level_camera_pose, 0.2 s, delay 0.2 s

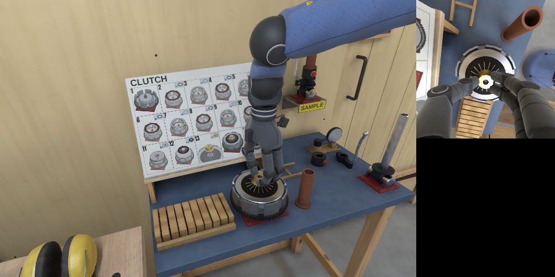R 119 416 511, 0 100 0, 46 0 -89, 21, tips 0 -25 177, 15 19 178, -15 19 178. Base. Camera 535, -3 50 87, 100 6 0
R530604378500600500546500411021t500500500i500500500m500500500 B500500500

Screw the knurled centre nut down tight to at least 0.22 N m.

R530604378500600500466500406006t500513496i500491497m500491497
